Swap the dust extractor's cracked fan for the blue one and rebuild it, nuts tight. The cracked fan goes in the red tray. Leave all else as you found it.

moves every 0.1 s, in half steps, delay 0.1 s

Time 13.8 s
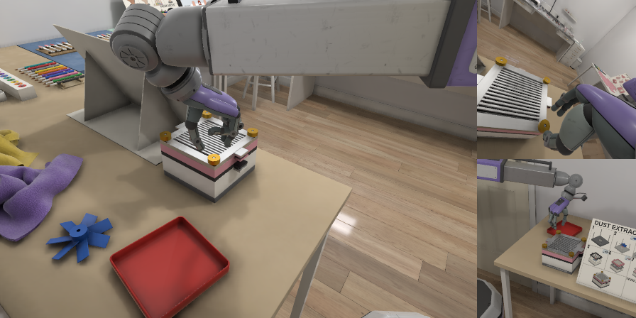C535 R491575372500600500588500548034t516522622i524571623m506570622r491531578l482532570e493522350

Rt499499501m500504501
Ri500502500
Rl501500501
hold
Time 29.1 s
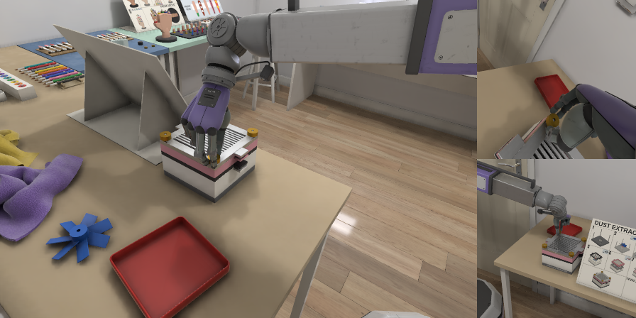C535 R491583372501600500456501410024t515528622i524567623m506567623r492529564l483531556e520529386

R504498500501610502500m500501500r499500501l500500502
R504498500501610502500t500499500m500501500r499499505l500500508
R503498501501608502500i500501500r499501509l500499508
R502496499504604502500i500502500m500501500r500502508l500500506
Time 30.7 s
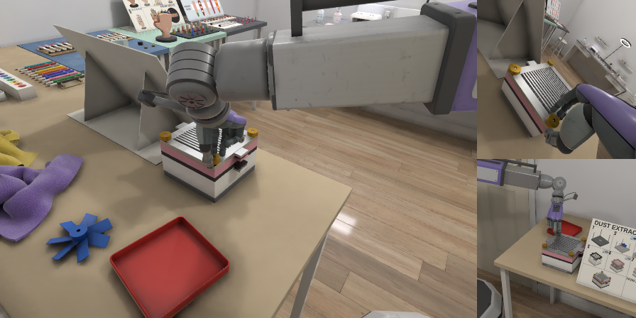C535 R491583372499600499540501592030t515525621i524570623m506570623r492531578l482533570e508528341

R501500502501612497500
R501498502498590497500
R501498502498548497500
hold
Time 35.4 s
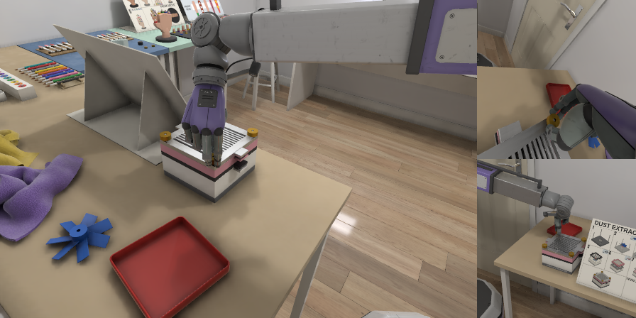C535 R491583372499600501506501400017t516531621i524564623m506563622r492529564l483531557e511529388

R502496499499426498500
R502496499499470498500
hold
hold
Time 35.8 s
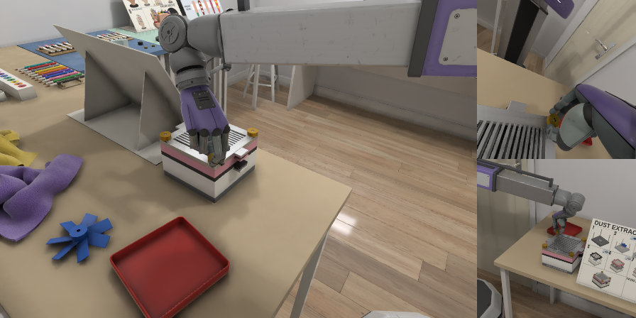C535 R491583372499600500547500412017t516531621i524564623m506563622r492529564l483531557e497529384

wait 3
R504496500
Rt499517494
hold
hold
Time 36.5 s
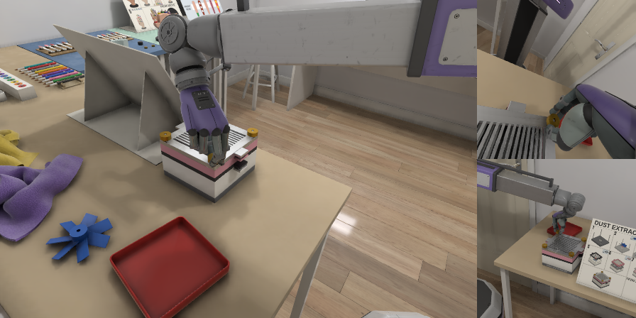C535 R491583372500600500546500411017t516531621i524564623m506562622r492529564l483531557e497529384

R503494501500502500500t500511497i499495499m500495498r500500499
R503494501500514500500t501502500i500499500m500499500r500500499
R503494501500550500500t501500500i500501500m500501500r499500500
R503494501500586500500t501500500i500501500r499500500
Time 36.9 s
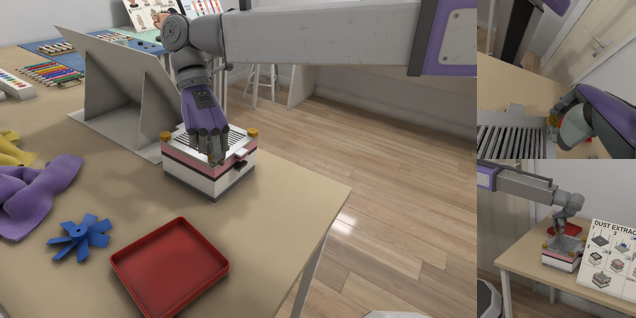C535 R491583372500600500539500408020t515529622i524564623m506563623r493529564l483531557e498529385

R504496500500606500500t501500499m500501499r500500499
R504498500501610502500t501500499i500502500r500500499
R503498501501610502500t501496499i500504500m500503499
R503498501499610503500i500503500m500504500
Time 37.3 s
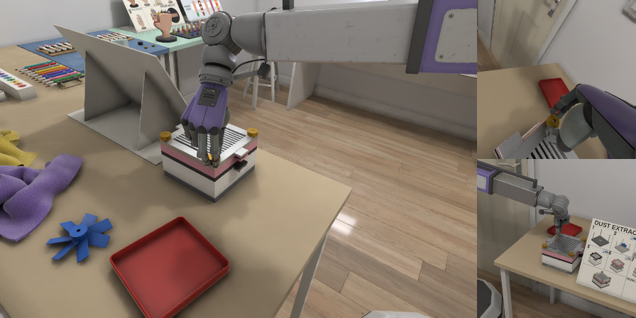C535 R491583372501600501465501406023t515528621i524566623m506565622r492529564l483531557e516528387

R502496499499610503500t500497500i500502500r500500501l500500501
R503496501501610502500i500502500m500503501r500500505l499501504
R503498501503608501500t499500501r499501510l500500506
R503498498504608502500l500500510
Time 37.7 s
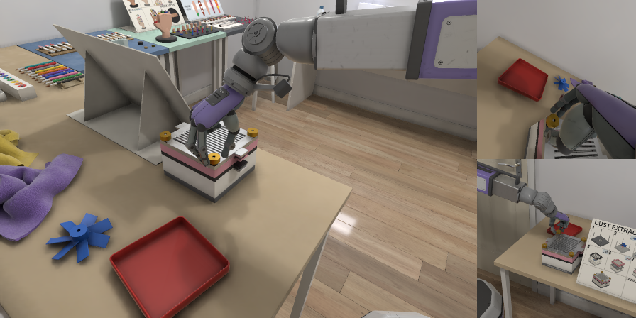C535 R491583372502600499408501461030t516525621i524569623m506570623r492529567l482532559e534528377

R502498499502604503500i500501500r499502508l500501507
R502496499502598503500l500501506
R500496500503596501500
R500496500503594501500r500501501l500500504
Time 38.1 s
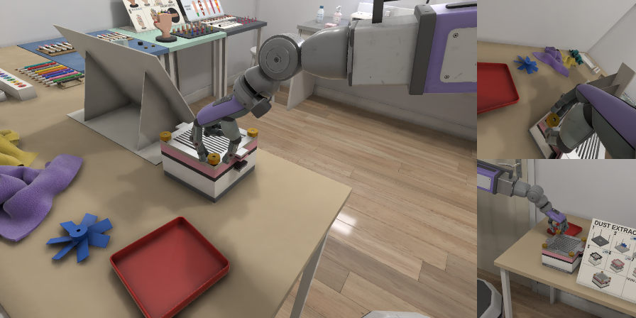C535 R491583372501600498406501534030t515525622i524570623m506570623r491531577l482532568e541527359

R500498500504596500500l500500502
R500498500504604500500l500500502
R500496500504608500500
R499496503504610500500
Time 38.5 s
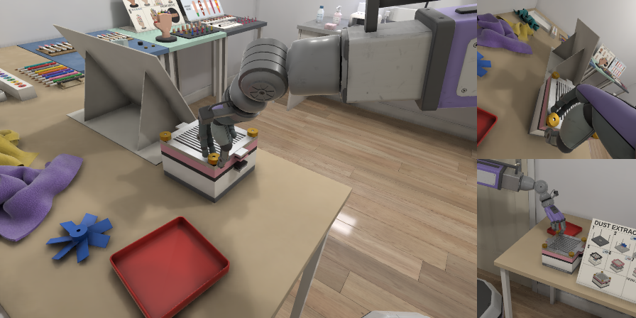C535 R491583372500600499453501588030t515525622i524570623m506570623r491532578l482532570e534527345

R499496503502610499500
R500498500502610499500
R500498500501610497500
R500498500501610497500
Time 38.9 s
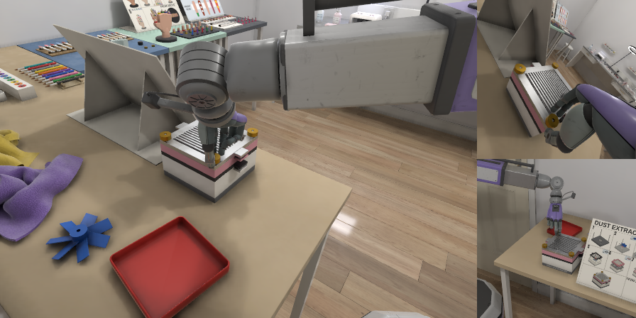C535 R491583372499600500530501595030t515525622i524570623m506570623r491532578l482532570e514528340

R501498502501612497500
R501500502501610497500
R501498502498588497500
R501498502498548497500
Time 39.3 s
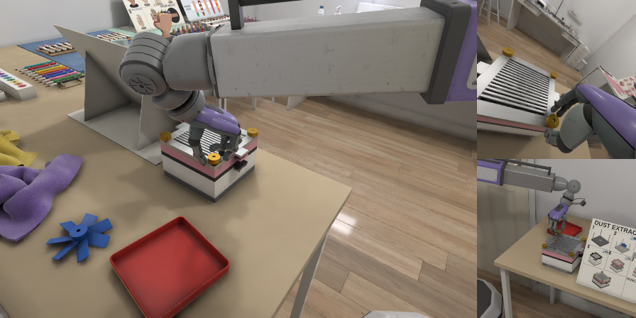C535 R491583372499600501592500540030t515525622i524570623m506570623r491532578l482532570e492529351

hold
hold
hold
hold
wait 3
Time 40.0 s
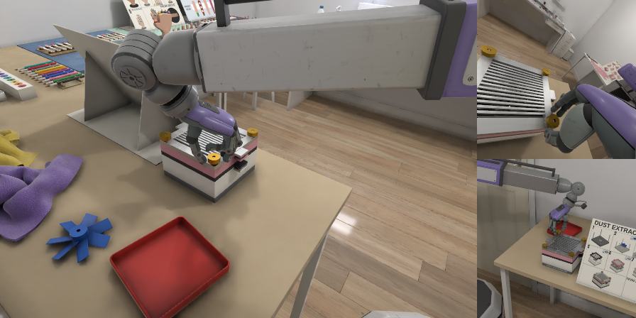C535 R491583372500600500594500534030t515525622i524570623m506570623r491532578l482532570e490529353

Rt500503500i500498500m500497500
Rt500505500i500496500m500495500
Rt500505500m500495500
Rt500505500i500496500m500495500
Rt500499500i500496500m500495500
Ri500496500m500495500
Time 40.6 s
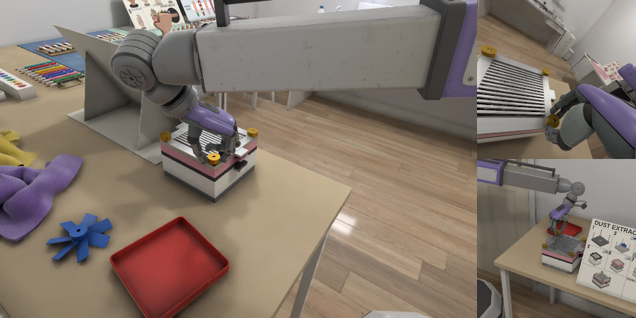C535 R491583372500600500594500534022t515529622i524566623m506565623r491532578l482532570e490529353

Ri500496500m500499500
Ri500495499
Rt501509498i499497499m500495498r500499499
Rt501516495i498494498m499491496r500499496l501500497
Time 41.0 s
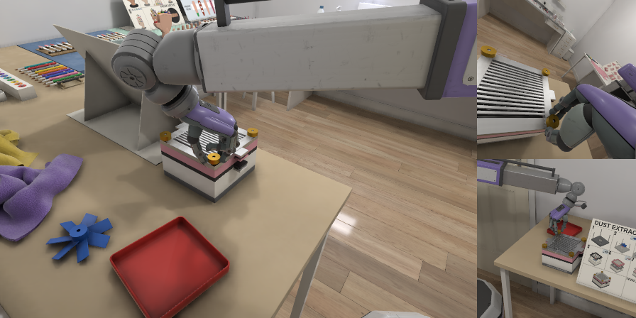C535 R491583372500600500594499534021t515527622i524563623m506563623r491532578l482532570e490529353

Rt501517495i498493499l502499496
R501498502t502515495r500499496
R501498502500480500500i499492498m500492497r500499496l501499496
R503498501498438501500r500499496l501499496
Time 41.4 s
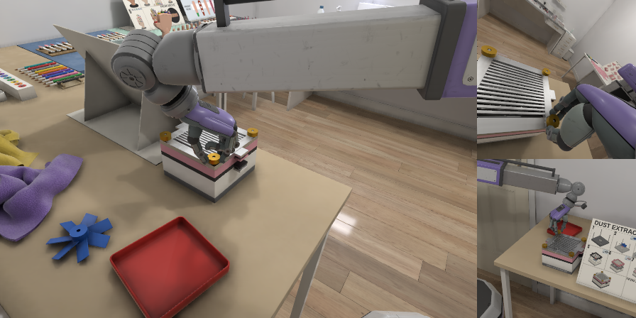C535 R491583372501600500594499534018t514530622i523563623m506562623r491531575l483531566e490529353

R503498501499404503500m500491497r500499496l501499496
R503498501501392502500t501517494i499490497m500490496r500499496l501500496
R500498500501390502500t501519493i499489497m500490496r500499496
R500498500501390502500t501520492i498489497r500499496l500500498
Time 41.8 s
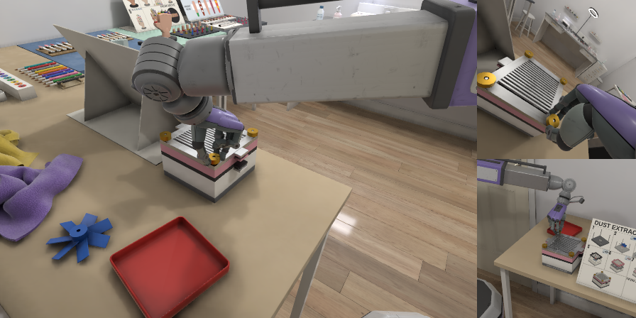C535 R491583372500600499550500586017t516530622i524563623m506561623r492529570l484530561e507529341

R502498499501390502500t501520493m499489496r500499496l500500498
R503498501501388502500r500500496
R503498501499390503500
R503498501499390503500r500500497l500501499
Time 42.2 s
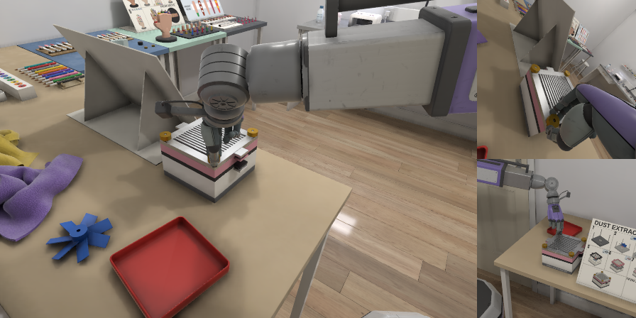C535 R491583372501600500481500598017t515530622i523563623m506561623r492528567l483530558e523528341

R503498501499392503500
R503498501499398503500
R503498501499404503500r500500497
R503498501498404501500
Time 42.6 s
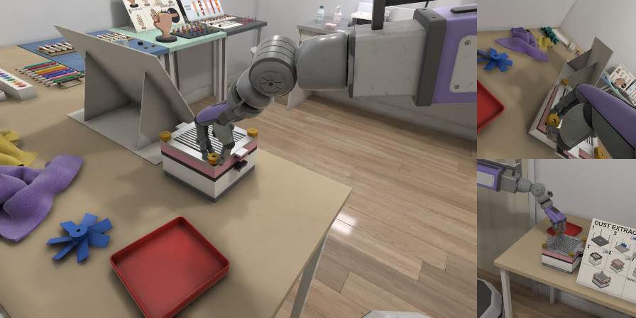C535 R491583372501600500418501557017t515530622i523563623m505561623r492528565l483531556e538528351

R503498501498404501500
R503498501497400502500
R503498501497394502500t500519493m500489495
R503498501496388500500
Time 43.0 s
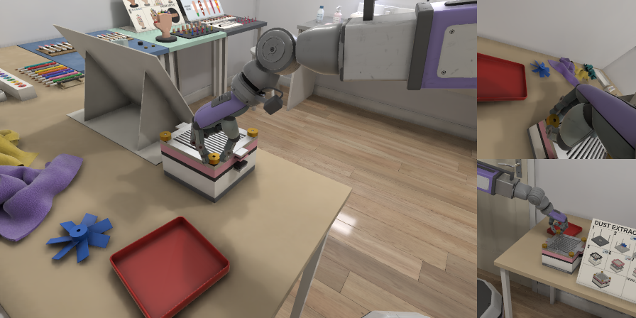C535 R491583372501600501401501490017t515531622i523563623m505561623r492528564l483531556e540528367

R503498501497388499500
R503498501497390499500
R503498501497390499500
R502498503496388498500
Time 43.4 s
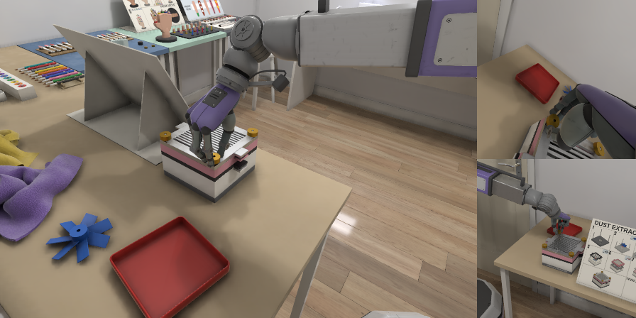C535 R491583372500600501439501421017t515530622i523563623m505561623r492528564l483531556e527528383

R502498503498390497500
R501498502499388498500t499519493
R503498501499392498500
R501498502498426497500
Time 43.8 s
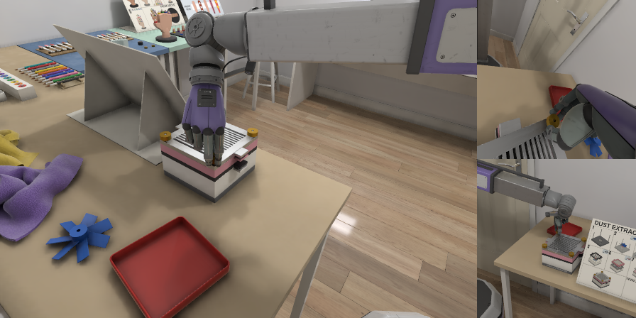C535 R491583372499600500525501403017t515530622i523563623m505561623r492528564l483531556e501529386

R501498502501470497500
hold
hold
R501496502499504498500t499513495i499492498m500492496
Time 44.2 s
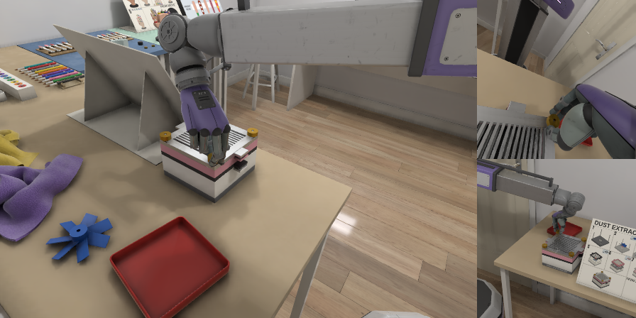C535 R491583372500600500547501412017t514530622i523563623m505561623r492528564l483531556e497529384

R501496502499514498500t500505498i500497499m500497498r500500499
R503496501500550500500t500499500i500501500m500500499r500500501
R503496501501588502500m500500501r499500500
R503496501501606502500t500499500m500500501r500500499
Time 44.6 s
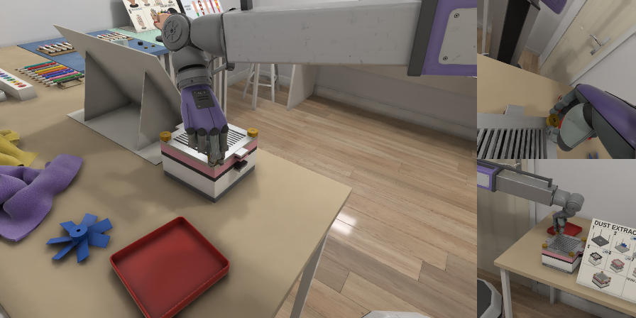C535 R491583372501600500532500405019t514529622i524564623m505563623r492528564l483531556e500529386

R504496502498610501500i500501500m499500500r500500499
R503496501499610503500t501498500i500502500m500501499
R503498501501610502500t501495500i500506500m500506499r500500503l500500502
R504498500501610502500t501496500i500506500m501507499r500499505l500500505
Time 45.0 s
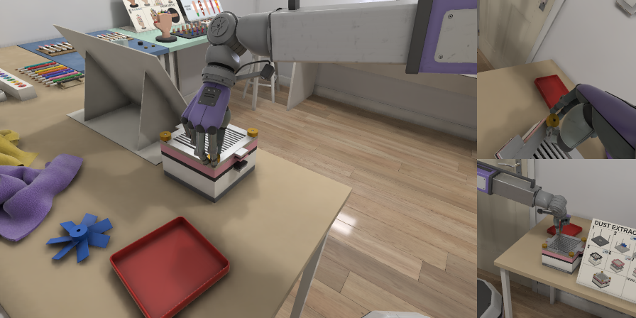C535 R491583372501600500456501410022t514528622i524566623m505564624r492528564l483531556e521528386

R504496500499612503500i500504500r499501509l500500507
R503496498501610502500i500501500m501502500r499501506l500501509
R503498498501610502500i500499500r500501504l500500505
R502498499504604502500r500501503
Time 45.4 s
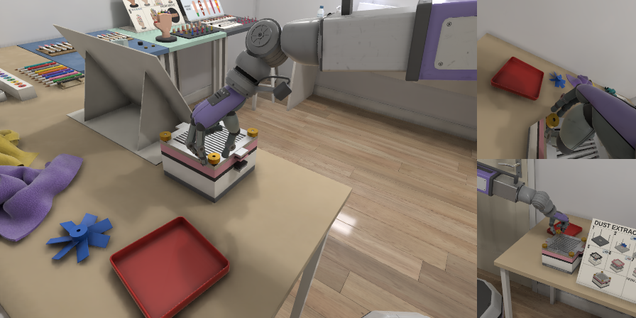C535 R491583372502600499405501470032t515524622i524571623m506571623r492529572l483531563e537528373

R502496499504598502500r500501503l500501502
R502496499504594502500l500501502
R502496499503596501500r500502503l500501505
R500496500503598501500
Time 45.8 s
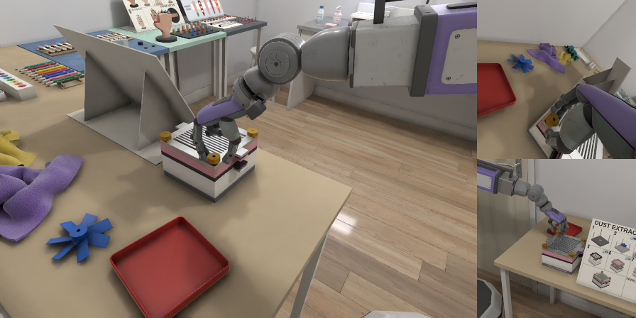C535 R491583372501600499409501542032t515524622i524570623m506571623r492530576l482532567e541527356

R500498500503604501500l500501502
R500498500503608501500l500500501
R500496500503610498500l500500501
R500496500503610498500
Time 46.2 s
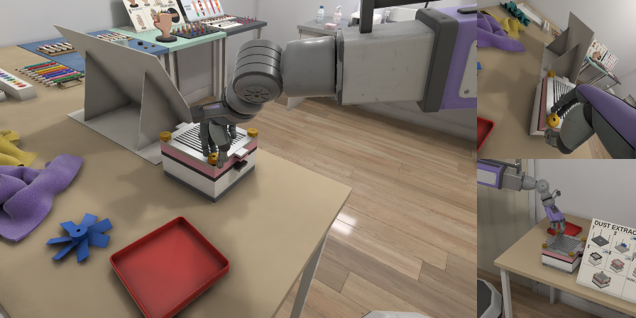C535 R491583372499600499462501592032t515524622i524570623m506571623r492532578l482532570e530528343

R500498500502610499500
R501498502501610497500
R501498502501610497500
R501498502501610497500
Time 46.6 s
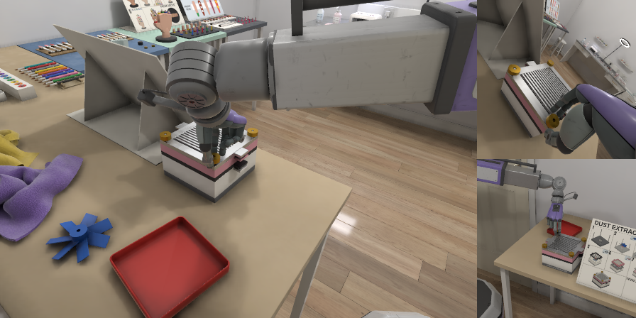C535 R491583372499600500540501592032t515524622i524570623m506571623r492532579l482532571e508528341

R501500502499612498500
R501498502498590497500
R502498499498548497500
hold
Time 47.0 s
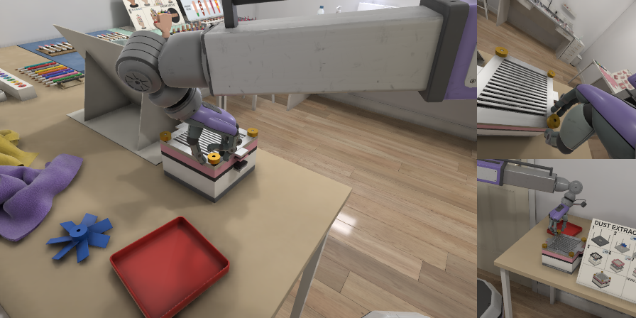C535 R491583372500600501593500536032t515524622i524570623m506571623r492532579l482532571e490529353

hold
hold
Rt500503500i500498500m500496500
Rt500504500i500496500m500494500
Rt500504500i500496500
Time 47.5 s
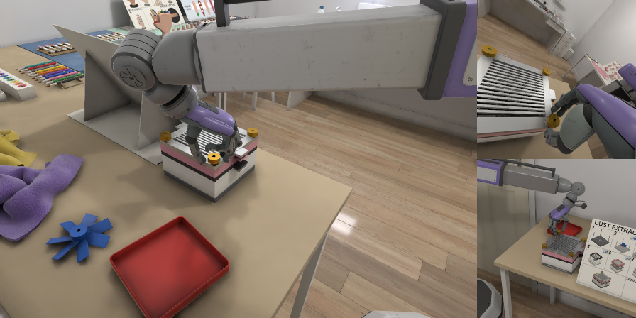C535 R491583372500600500594500534031t515525622i524570623m506570623r492532579l482532571e490529353

Rt500504500i500496500m500494500
Rt500504500i500496500m500494500
Ri500496500m500494500
Rt500499500i500498500m500498499
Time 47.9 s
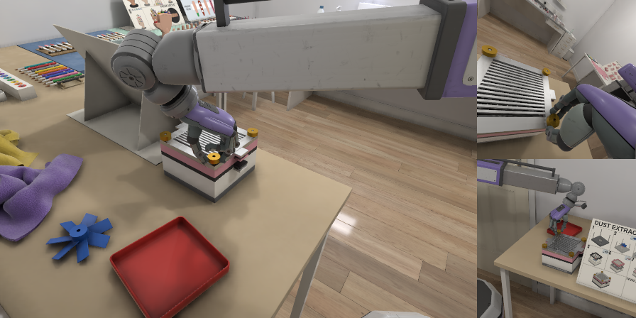C535 R491583372500600500594500534021t515529622i524565623m506564624r492532579l482532571e490529353

Rt501507498i499497499m500495498r500499498l500500499
R501498502t502516495i499493498m500491496r500499496l501499497
Rt503522492i498490497m499488495l502499496
R501498502500480500500t502520492r500499496l502499496
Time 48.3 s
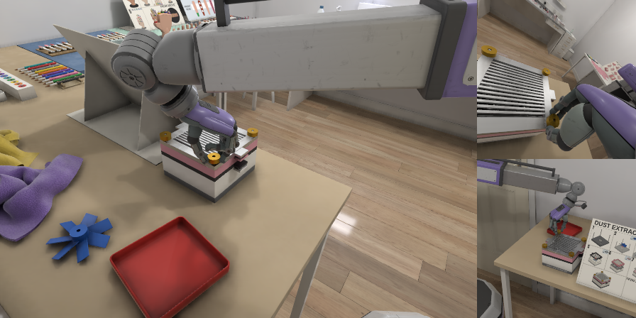C535 R491583372500600500594500534019t515530622i524564623m507563623r492531577l482532569e490529353

R503498501501438502500t503520492i498489497m499487494r500499496l502499496
R503496501501406502500t502514495i499492498m500490496r500499496l501499496
R503496501500392500500i499491498r500499496l501499496
R501498502500390500500t501517494i499490498m500490496r500499496l501500496
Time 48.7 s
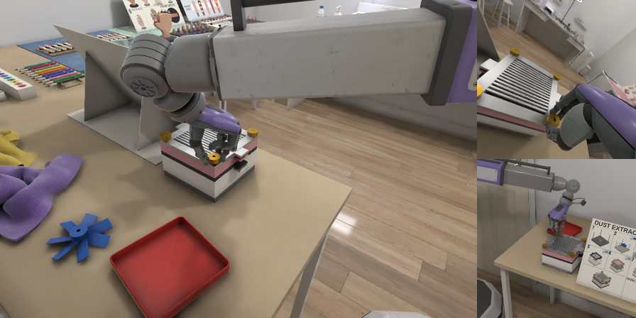C535 R491583372500600500574500567017t516531621i523564623m506562623r492530573l484530564e497529346

R501498502501390502500t501519493i499489498m500489496r500499496
R503496501499390503500t501520492m500489495r500499496l500500498
R503498501499390503500r500499496l500500498
R503498501499388503500r500499496
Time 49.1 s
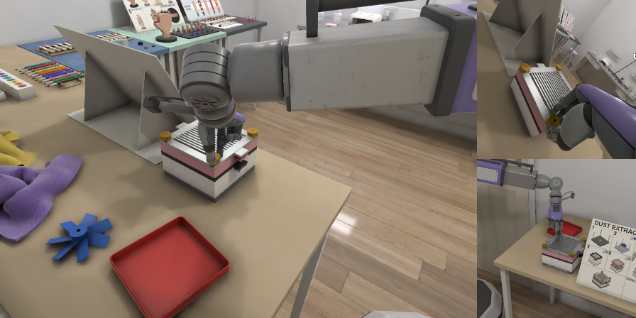C535 R491583372501600499502501600017t515530622i524563623m506561623r492529569l484530560e518528340

R503498501499390503500
R503498501499394503500r500500497l500501499
R503498501499400503500
R503498501498404501500
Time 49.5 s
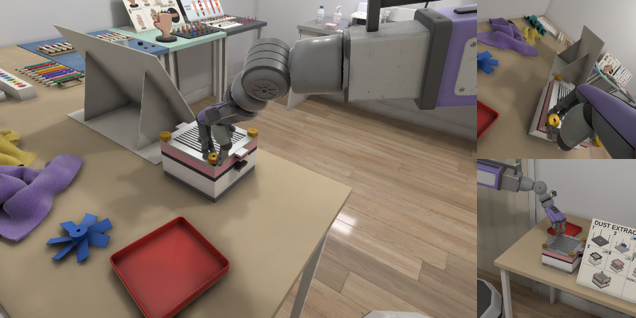C535 R491583372501600500429501570017t515531621i524563623m506562623r492528566l483530557e536528348

R503498501498406501500
R503498501497404502500r499501498
R503498501496400500500
R503498501497392499500
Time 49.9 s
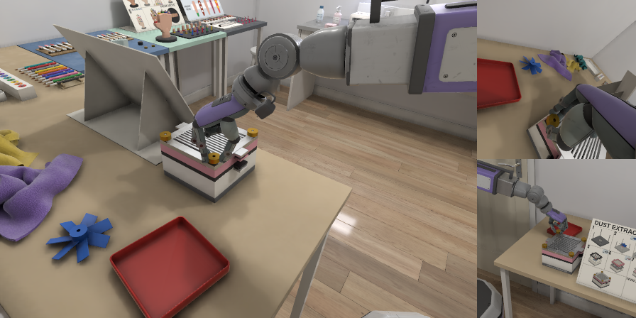C535 R491583372501600501400501499017t515531621i524563623m506562623r492528564l483531557e540528367

R503498501496390500500
R503498501496390500500
R503498501497388499500
R503498501496388498500
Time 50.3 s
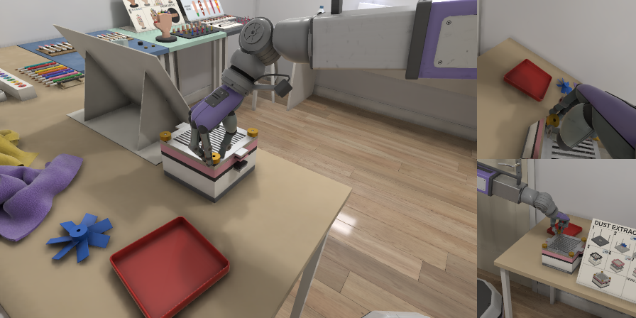C535 R491583372500600501424501435017t515531621i524563623m506562623r492529564l483531556e531528380

R503496501496390498500
R503496501498390497500
R503498501498390497500
R504498502498392497500
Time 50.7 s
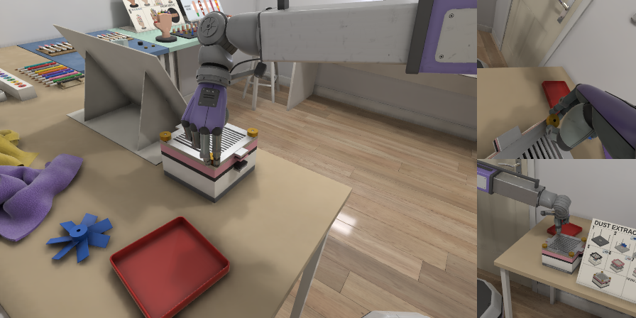C535 R491583372499600501506501400017t515531621i524563623m506562623r492529564l483531556e506529387

R503496501498426497500
R501496502500470496500
hold
Rt500518494i498491498m500490496
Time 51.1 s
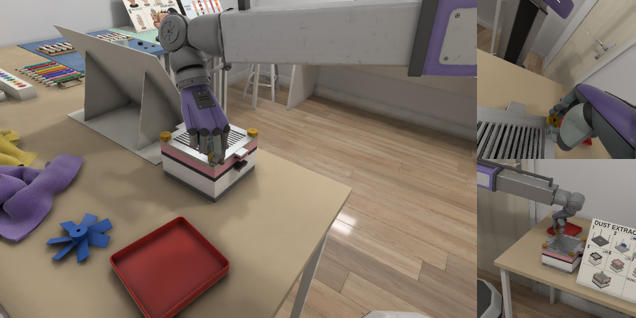C535 R491583372500600500547500412017t515531621i524563623m506562623r492529564l483531556e497529384

Rt500516495i498492498m500491497
R504496502500504500500t500507498i499497499m500496499r500500499
R504494502500510500500t501500500i501500500m499500500r500500499
R503496501500542500500i501500500m500500499r499500500
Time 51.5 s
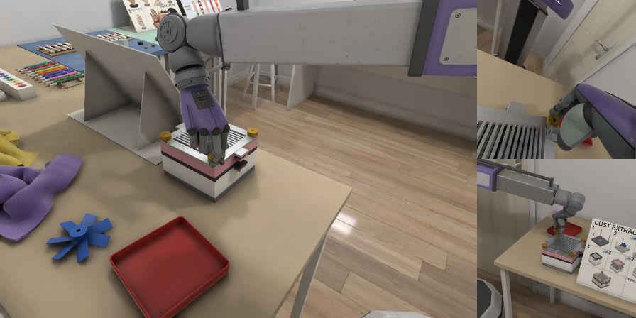C535 R491583372500600500545500411018t515530622i524564623m506563624r492529564l483531556e498529384

R503496501500582500500t501499499i500501500m500500499r499500500
R504496502500604500500m500500499r500500499
R505496501498610501500t501498499i499502500m500501499r500500499
R504496500498610501500t500495500i500506500m500506499r500500502l500500502
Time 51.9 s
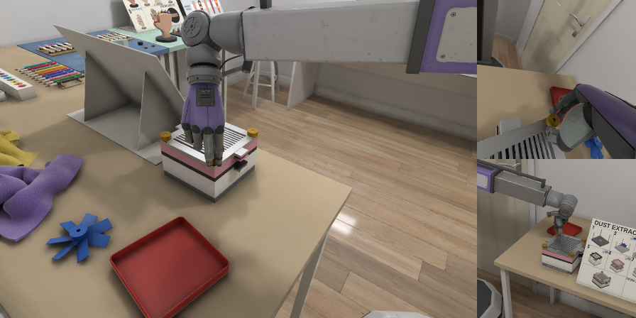C535 R491583372501600501498501400022t515529621i525565623m506565624r492529565l483531557e509528388

R503496501499610503500i499506500m500507499r500501507l500500506
R502498499501610502500t500498501r500501506l500499508
R503498498501610502500i499501500m500501500l500501507
R503496498501610502500r500501503l500501504
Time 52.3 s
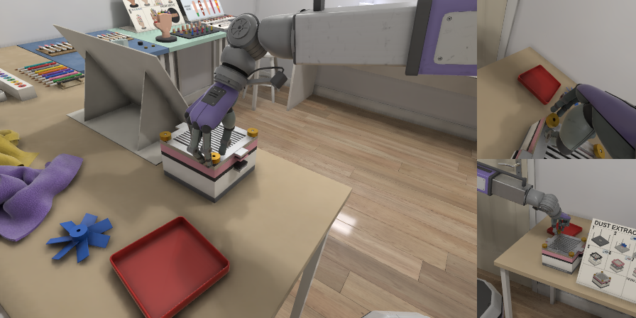C535 R491583372501600500420501440032t515524621i524571623m506572622r492529571l482530563e534528377

R502496499501610502500r500501503
R502498499501604502500r499501503l500501502
R502498499502600503500r499501503l500501502
R502496499502596503500r499501503l500501502
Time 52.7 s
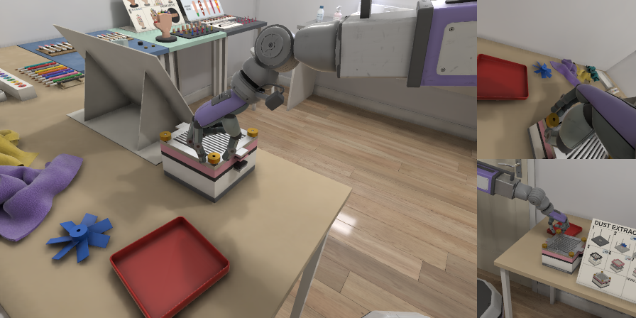C535 R491583372502600499400502504031t515525622i523571623m506571623r492530574l482531565e540527365

R501496497501596502500l500501502
R499498498503598501500r500500502l500501502
R500498500503604501500
R500496500503608501500
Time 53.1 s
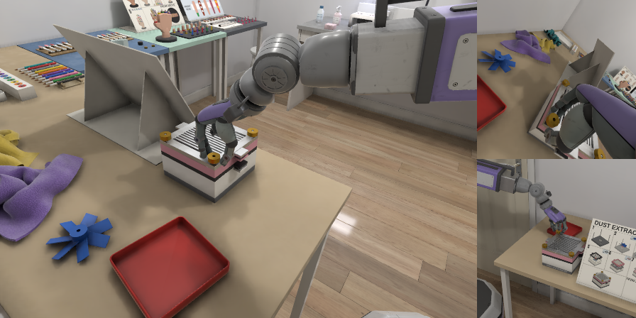C535 R491583372501600499426501568031t515525622i523571623m506571623r491531577l482533568e537527349

R500496500502610499500l500500503
R500498500502610499500
R501498502502610499500l500500501
R501498502501610497500l500500501
